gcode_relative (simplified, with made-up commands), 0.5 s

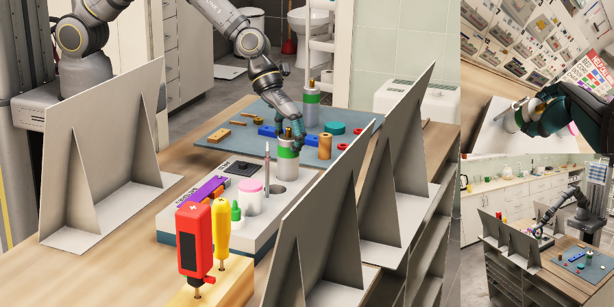R 626 -71 140, 1 1 -100, 86 -51 0, 40, tips 13 13 105, 20 65 106, 5 65 105. Base. Camera 1123 -1329 689, -41 82 -39, 90 44 -1

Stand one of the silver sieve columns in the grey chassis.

G91 G1 X-0.2 Y0.7 Z-6.4 A0.0 B0.0 C0.0 S24.7
